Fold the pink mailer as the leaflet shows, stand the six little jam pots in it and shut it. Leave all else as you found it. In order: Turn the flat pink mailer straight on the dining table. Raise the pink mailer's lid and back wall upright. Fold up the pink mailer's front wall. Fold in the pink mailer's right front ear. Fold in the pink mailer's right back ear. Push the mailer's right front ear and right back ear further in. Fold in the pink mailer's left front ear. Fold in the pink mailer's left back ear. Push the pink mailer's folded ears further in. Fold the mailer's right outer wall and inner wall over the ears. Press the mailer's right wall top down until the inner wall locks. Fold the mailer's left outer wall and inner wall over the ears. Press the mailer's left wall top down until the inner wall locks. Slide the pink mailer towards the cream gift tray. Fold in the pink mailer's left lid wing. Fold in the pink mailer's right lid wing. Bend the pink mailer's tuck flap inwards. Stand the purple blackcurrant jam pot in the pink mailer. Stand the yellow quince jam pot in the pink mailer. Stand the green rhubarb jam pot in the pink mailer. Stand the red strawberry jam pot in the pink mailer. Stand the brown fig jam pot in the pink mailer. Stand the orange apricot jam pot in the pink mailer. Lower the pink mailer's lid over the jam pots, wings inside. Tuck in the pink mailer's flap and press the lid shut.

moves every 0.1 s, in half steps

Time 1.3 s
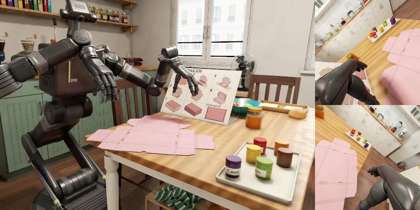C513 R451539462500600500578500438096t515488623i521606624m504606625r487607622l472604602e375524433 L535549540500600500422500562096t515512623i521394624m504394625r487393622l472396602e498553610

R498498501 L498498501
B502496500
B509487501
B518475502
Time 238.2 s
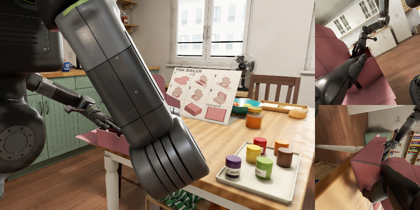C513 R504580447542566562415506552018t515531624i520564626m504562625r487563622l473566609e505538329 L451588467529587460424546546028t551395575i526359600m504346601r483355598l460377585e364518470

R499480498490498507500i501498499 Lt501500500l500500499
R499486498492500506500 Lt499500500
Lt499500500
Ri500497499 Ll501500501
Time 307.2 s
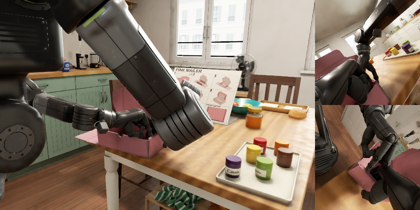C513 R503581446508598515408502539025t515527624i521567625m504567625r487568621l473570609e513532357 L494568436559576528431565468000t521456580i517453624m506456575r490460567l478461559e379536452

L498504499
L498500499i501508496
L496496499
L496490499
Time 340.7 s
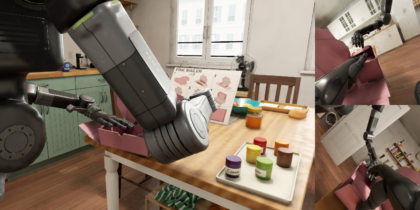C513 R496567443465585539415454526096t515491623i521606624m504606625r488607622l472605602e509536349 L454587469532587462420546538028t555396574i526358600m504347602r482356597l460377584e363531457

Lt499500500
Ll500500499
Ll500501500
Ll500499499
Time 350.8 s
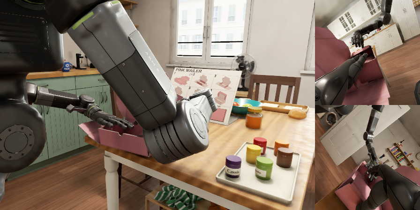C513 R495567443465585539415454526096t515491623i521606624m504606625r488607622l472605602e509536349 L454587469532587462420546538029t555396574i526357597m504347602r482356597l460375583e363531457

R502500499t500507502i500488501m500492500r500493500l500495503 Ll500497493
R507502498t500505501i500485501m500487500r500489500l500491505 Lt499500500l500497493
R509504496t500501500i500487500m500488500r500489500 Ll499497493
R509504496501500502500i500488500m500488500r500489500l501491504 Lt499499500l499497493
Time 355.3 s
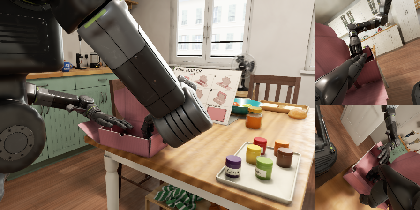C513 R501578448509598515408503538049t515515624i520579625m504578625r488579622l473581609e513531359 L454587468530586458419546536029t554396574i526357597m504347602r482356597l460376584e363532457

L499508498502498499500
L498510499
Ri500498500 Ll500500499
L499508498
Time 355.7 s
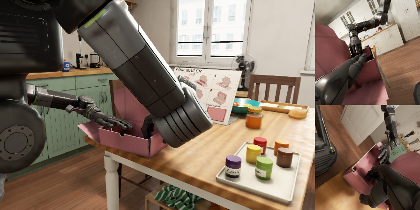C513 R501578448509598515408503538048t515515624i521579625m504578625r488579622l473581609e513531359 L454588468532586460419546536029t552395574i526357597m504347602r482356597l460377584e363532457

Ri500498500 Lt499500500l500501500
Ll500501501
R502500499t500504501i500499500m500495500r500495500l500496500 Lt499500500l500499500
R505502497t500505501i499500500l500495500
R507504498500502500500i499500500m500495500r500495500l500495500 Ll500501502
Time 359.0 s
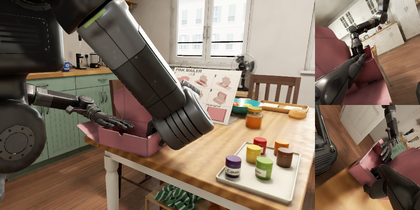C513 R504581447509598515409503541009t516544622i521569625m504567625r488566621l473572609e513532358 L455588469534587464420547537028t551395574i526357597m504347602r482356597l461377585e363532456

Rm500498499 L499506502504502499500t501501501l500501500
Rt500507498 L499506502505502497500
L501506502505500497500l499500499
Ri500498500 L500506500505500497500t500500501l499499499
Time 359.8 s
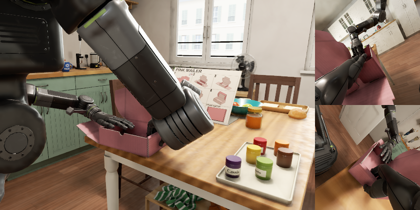C513 R504581447509598515409503541007t515544623i521567625m504566624r488564621l473572609e513532358 L455588471536588468421547540028t551395574i526357597m504347602r482356597l460376583e363532456

L499506498
Ri500498499m500498500r500501500 Lt499500501l500500501
Rt501508497i500497499r500500499
L497506495l501502503
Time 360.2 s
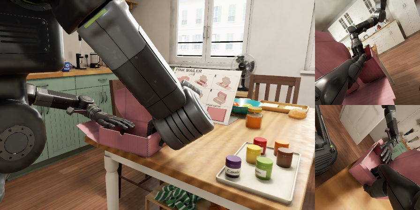C513 R504581447509598515409503541006t515545623i521567624m504565624r488564621l473572609e513532358 L456588471536588468421547540028t550394574i526357597m504347602r482356597l460376584e363532456

Rm500498499r500499500 L495506494498500501500t499500500l501503504
L495504494495500503500
R495498503 L496504493495500503500e499496504
L496504493495500503500l500501501
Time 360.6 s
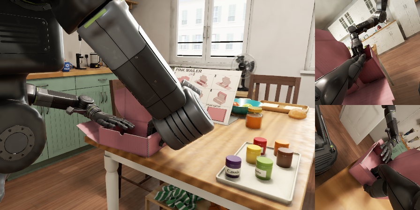C513 R504581447509598515409503541006t515545623i521566624m504565624r488563621l473572609e513532358 L455588470535587466421547539027t548394574i526357597m504347602r482356597l461379587e363532457

Rr500499500 L494504492495500503500t501500501
R496498501 L494504492494500505500
L496504493494502505500
L495502494494502505500t502501500l500500499
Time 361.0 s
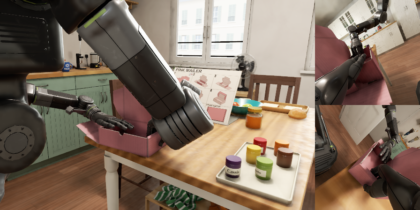C513 R504581447509598515409503541006t515545623i521566624m504565624r488563621l473572609e513532358 L454588469533587464420546538027t549394574i526357597m504347602r482356597l461379588e362532457

L495502494493500502500
L495502494493500502500t503502500l500498498
L496502493493500504500t503502501l499497497
L496504493494500505500t502501501
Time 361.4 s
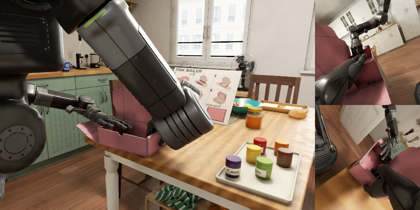C513 R504581447509598515409503541006t515545623i521566624m504565624r488563621l473572609e513532358 L454588468532586461419546536029t551395574i526357597m504347602r482356597l460377586e363531457

Rt500507498 L494504492494500505500t502501501
Lt501500500
L497506497t499499500
Rt501508497m500497499r500498499 L499508498501500498500
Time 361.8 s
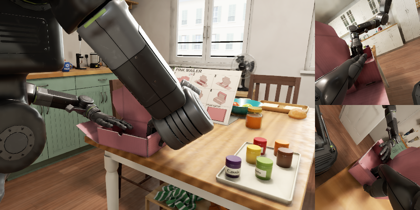C513 R504581447509598515409503541006t515545623i521566624m504565624r488563621l473572609e513532358 L453588468531586459418546535029t553395575i526357597m504347602r482356597l460377584e362531457

Rm500497500
L499506498500500500500t499500500
Ri499497499r500499500
Rt500509497 Lt501501500l501501501
Rm500497499
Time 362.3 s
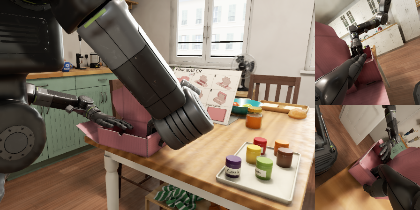C513 R504581447509598515409503541005t515545623i521566624m504564624r487562621l473572609e513531358 L454588468531586460419546536028t551395574i526357597m504347602r482356597l460377585e362531457

R498500501t501512495i500495499m500496498r500498499l500499500 L499506498500502500500t499500500
Rt501513495 L498506499502502499500
L500506500502500499500t498499500
L499506502502500499500
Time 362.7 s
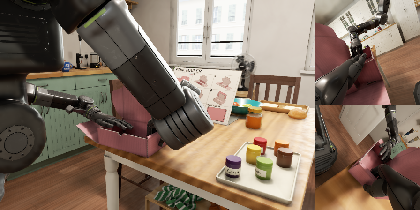C513 R504581447509598515409503541005t515545623i521565624m504564624r487562621l473571609e513531358 L454588468532587461419546537028t550394574i526357597m504347602r482356597l461378585e362532457

L501506502504500499500t499500500
Rl500499500 L501506502505500497500l499500500
L501506502505500497500t500500501
L499506502505500497500t500500501
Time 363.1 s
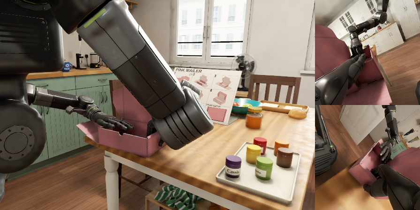C513 R504581447509598515409503541005t515545623i521566624m504564624r487562621l473571609e513531358 L454588469533587464420546538027t549394574i526357597m504347602r482356597l460377585e362532457

Rl500499500 L501506502505500497500
L501504502t501502501
L501504502503500497500t502502501
Rl500499500 L501504502505500497500t504502501
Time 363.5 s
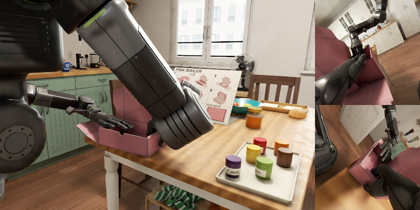C513 R504581447509598515409503541005t515545623i521566624m504564624r487562621l473570609e513531358 L455588470535587466421547539028t549394574i526357597m504347602r482356597l460378585e363532457

Rt500512495
L498506499t502501501
Rl500499500
Lt499500501
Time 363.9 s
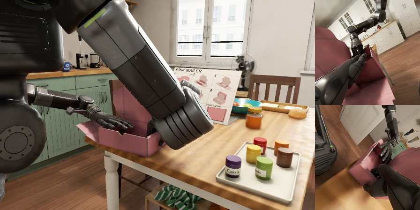C513 R504581447509598515409503541005t515545623i521566624m504564624r487562621l473569609e513531358 L455588470535588467421547540028t552395574i526357597m504347602r482356597l460378585e363532457

Rl500499500
Rt502519492i500492498m501494498r501497499l500498500
R496502501t503529484i500486495m501491496r501496499 Lt500501501
Ri500486496l500498500
Rt503529484m500491496l500498499
Rr500495498l500498499 L499498498t500501501
Rl500498500 L499482498
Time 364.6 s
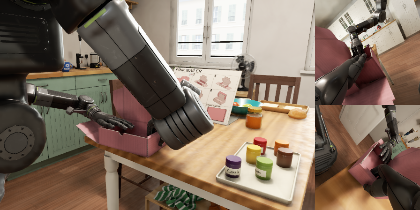C513 R504581447509598515409503541003t515546623i521565624m504563624r488562621l473565609e513532358 L455588470535588467421547540028t550395574i526357597m504347602r482356597l460378585e362532457

Rl500499500 L497464495501498498500t500500501
R498502499 L499448489503492497500t502500500
L500444479504482495500t504500499
L503442468504472493500t504501499
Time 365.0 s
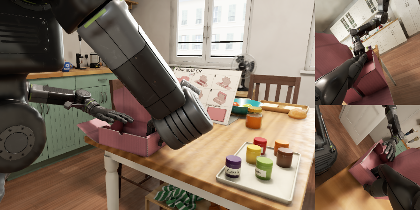C513 R503581447509598515409502541003t515546623i521565624m504563624r487561621l473564609e513532358 L455580469538588471420547536029t553396575i526357597m504347602r482356597l460378585e356530456

L503442461503464490500e422488475
L504442457503460490500
L502444457505460491500t501500500
L504448459505464491500
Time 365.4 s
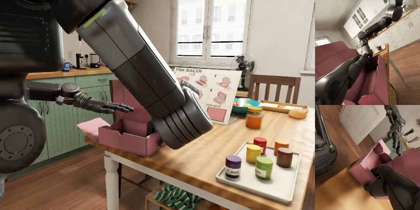C513 R503581447509598515409502541003t515546623i521565624m504563624r487561621l473564609e513532358 L456569462548586484415551516030t555396574i526357597m504347602r482356597l460378585e341527452

L503458468502472492500
L504474480502484494500
hold
hold
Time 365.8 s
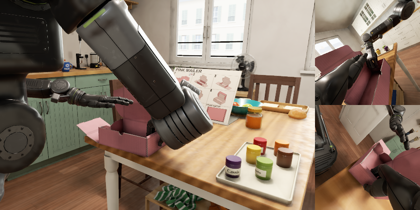C513 R503581447509598515409502541003t515546623i521565624m504563624r487561621l473564609e513532358 L457564458553584492416554506030t556396574i526357597m504347602r482356597l460378585e336525451

hold
hold
hold
Lt501502502i498507508m500504505r500500501
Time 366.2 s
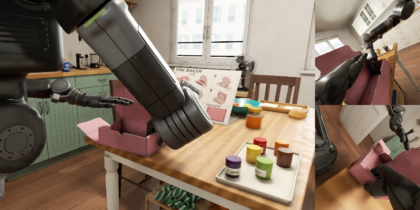C513 R503581447509598515409502541003t515546623i521565624m504563624r487561621l473564609e513532358 L457564458553584492416554506029t556396575i526357598m504347602r482356597l460378585e336525451

Lt501512508i492530524m499531521r501514512l501504504
Lt495525513i490562530m500583515r504565522l504532518
Lt484537510i493576519m502599475r507597491l513571507
Lt471543499i498559504m502568453r506580456l516574474
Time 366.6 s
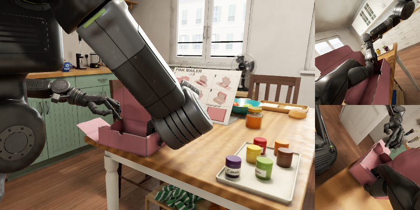C513 R503581447509598515409502541003t515546623i521565624m504563624r487561621l473564609e513532358 L457564458553584492416554506000t544427588i516429629m505447602r487444606l471435600e336525451

Rt503528485i499486495m500490496l500499500 Lt475534494i501529497r505535451l510546459
Ll506512469
Li500503499r500500492l503500489
Lt496504498i500505499m501500496r500500497l501499496
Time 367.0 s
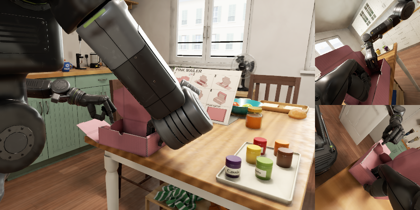C513 R503581447509598515409502541003t515546623i521565624m504563624r487561621l473563609e513532358 L457564458553584492416554506000t523454581i516447626m506456578r490460567l477462561e336525451

Li500504499e501484519
Li501504499e501468540
Lm500500499e502456551
Le504454549
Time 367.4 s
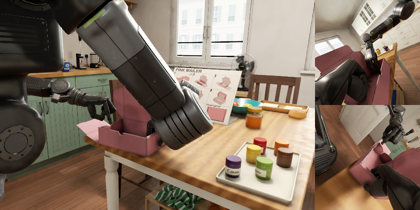C513 R503581447509598515409502541003t515546623i521565624m504563624r487561621l473563609e513532358 L457564458553584492416554506000t521456580i518453624m507456574r490460566l478461560e336520457

Le507456546
Le509460540
Le511466534
Le509472528
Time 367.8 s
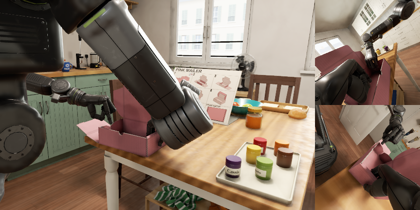C513 R503581447509598515409502541003t515546623i521565624m504563624r487561621l473563609e513532358 L457564458553584492416554506000t521456580i518453624m506456574r490460566l478461560e338512465

Le508478521
Le506486514
Le505488510
L506498495500498500500
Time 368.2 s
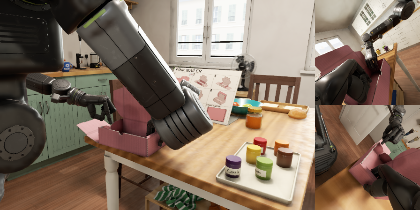C513 R503581447509598515409502541003t515546623i521565624m504563624r487561621l473563609e513532358 L457564458553584492416554506000t521456580i518453624m506456574r490460566l478461560e339509468

L524490482501486496500e529480527
L541486466502474492500e550484536
L553486455504464493500e565506527
Rt502527486m501490496r501495498 L556484450505460491500e572532511
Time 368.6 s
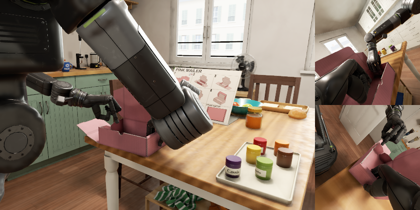C513 R503581447509598515409502541003t515546623i521565624m504563624r487561621l473563609e513532358 L465561452558582503419558492000t521456580i518453624m506456574r490460566l478461560e347507473

L559484447505460491500
L561484449505460491500
L567488451505462491500
L570492452504464493500
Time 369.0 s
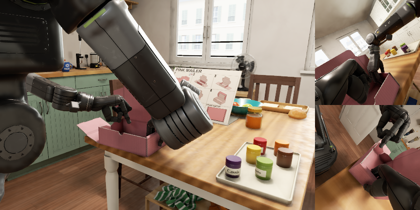C513 R503581447509598515409502541003t515546623i521565624m504563624r488561620l473563609e513532358 L477559443559578520427563474000t521456580i518453624m506456574r490460566l478461560e362519470

L573502459504474495500
L567508470503486497500
L558516481502494499500
R500502500500502500500 L547520489
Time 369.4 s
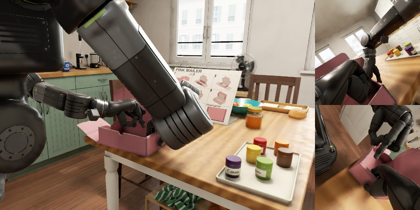C513 R503581447509598515409502541003t515546623i521565624m504563624r488561620l473563609e513532358 L489561438558577527430564468000t521456580i518453624m506456574r490460566l478461560e378529462

L534522497
L524522503
L511514505
hold
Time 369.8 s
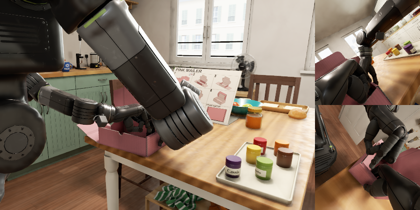C513 R503581447509598515409502541003t515546623i521565624m504563624r488561620l473563609e513532358 L493565438558577527430564468000t521456580i518453624m506456574r490460566l478461560e382530460

hold
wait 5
L498502501
L495506503500502500500
L493508502500504500500
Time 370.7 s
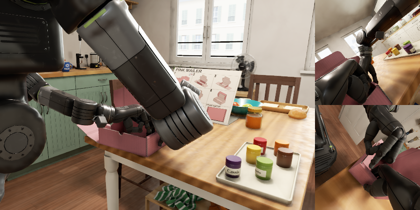C513 R503581447509598515409502541003t515546623i521565624m504563624r488561620l473563609e513532358 L493566438559577527430564469000t521456580i518453624m506456574r490460566l478461560e382530460

L496508501
L498506501
L500506500
L500506500
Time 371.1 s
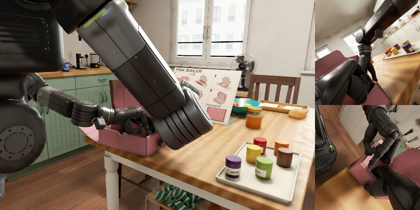C513 R503581447509598515409502541003t515546623i521565624m504563624r488561620l473563609e513532358 L493567438559577526430564470000t521456580i518453624m506456574r490460566l478461560e381530460

L498506499
hold
hold
hold
L500502500
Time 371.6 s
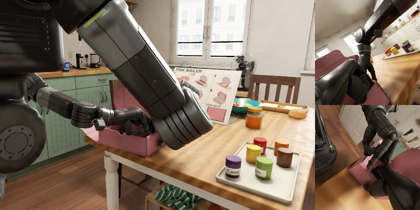C513 R503581447509598515409502541003t515546623i521565624m504563624r488561620l473563609e513532358 L492568438559576526430564470000t521456580i518452625m506456574r490460566l478461560e381530460

R501504498 L502504501i499499500
L502506501
L500506500
R500504500500500500500 L500506500i499498501
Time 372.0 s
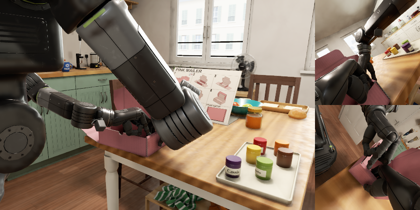C513 R503581447509598515409502541003t515546623i521565624m504563624r488561620l473563609e513532358 L493568438559576526430565470000t521456580i517453624m506456574r490460566l478461560e381531459

hold
hold
L501506502
Li500501500
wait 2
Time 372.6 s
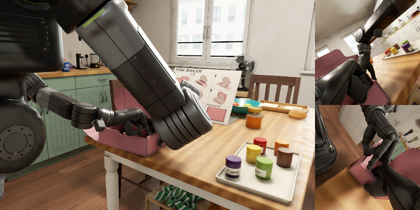C513 R503581447509598515409502541003t515546623i521565624m504563624r488561620l473563609e513532358 L493568438559576526430565470000t521456580i517451625m506456574r490460566l478461560e381531459

L501508502i500501500
L501510502
L501514502i500501499
Li500502499
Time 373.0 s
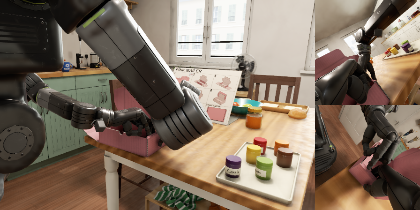C513 R503581447509598515409502541003t515546623i521565624m504563624r488561620l473563609e513532358 L493568438560576526430565470000t521456580i517450625m506456574r490460566l478461560e381531459

L501516504
hold
R498504499
Rt502527486i500487496m501489495r500495498 Li500504499
hold
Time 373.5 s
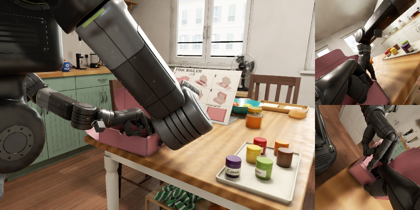C513 R503581447509598516409502541003t515546623i521565624m504563624r488561620l473563609e513532358 L493569438560576526431565470000t521456580i517450625m506456574r490460566l478461560e381531459

hold
L503516505i501505498
L503518505i501506498
hold
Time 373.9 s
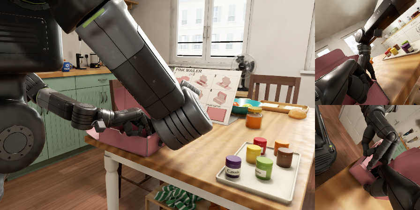C513 R503581447509598516409502541003t515546623i521565624m505563623r487561620l473563609e513532358 L493569438560575526431566470000t521456580i517450625m506456574r490460566l478461560e381531459

L500522506
Li501506498
Li501506498
hold
Li501507498
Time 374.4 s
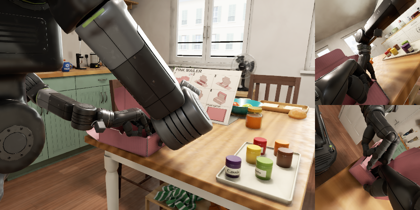C513 R503581447509598516409502541003t515546623i521565624m505563623r487561620l473563609e513532358 L493569438560575526431566470000t521456580i517451625m506456574r490460566l478461560e381531459

hold
Li501507497
Li501508497
Rt501514494i500494499m500495498r500498499
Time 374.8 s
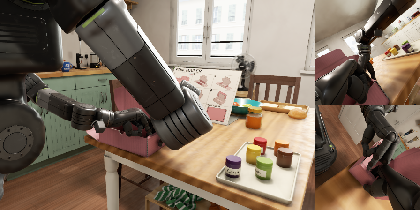C513 R503581447509598516409502541003t515546623i521565624m505563623r487561620l473563609e513532358 L493569438560575526431566470000t521456580i517450625m506456574r490460566l478461560e381531459

R495500503t500499500i500499500m500499500r500499500 L501520504i501507498
R493498502i500501500m500501500r500501500l500501500 L501518504i501509497
R495498503t500499500i500502500m500502500r500502500l500502500 L501516504
Rt500500499i500503500m500503500r500503500l500503500 L501512504
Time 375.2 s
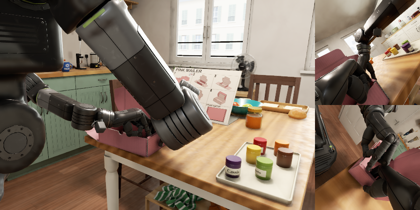C513 R503581447509598515409502541009t515542624i521566625m505564624r487562620l473564609e513532358 L493569438560575526431566470000t521456580i517452625m506456574r490460566l478461560e381531459

Rt500499499i500503500m500503500r500503500l500503500 Li501508497
Rt500489500i500506501m500506501r500506501l500505500 L499512502
Rt500483500r500504501
Rt500486500i500502500m500502501r500502501
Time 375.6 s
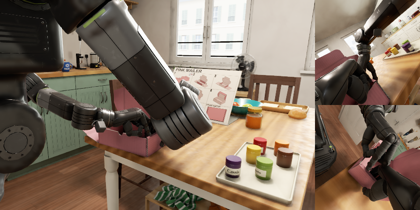C513 R503581448509598515409502541024t515532624i521572625m505570625r487568621l473569609e513532358 L493569438560576526431565470000t521456580i517453624m506456574r490460566l478461560e381531459

Rt500494501i500499500m499499501
Ri500497500m499497500 Lm499500501
Rt500501500i500496500
Ri500496500m500498500 Li501506498
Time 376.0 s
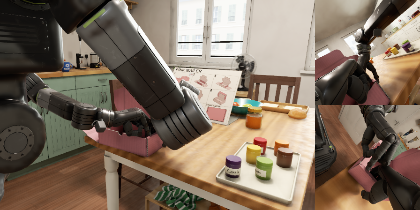C513 R503581448509598515409502541028t515526625i521570625m504568625r487568622l473570609e513532358 L493569438560576526431565470000t521456580i517453624m506456575r490460566l478461560e381531459

hold
L500508500
L498504499
L498500499m501500500
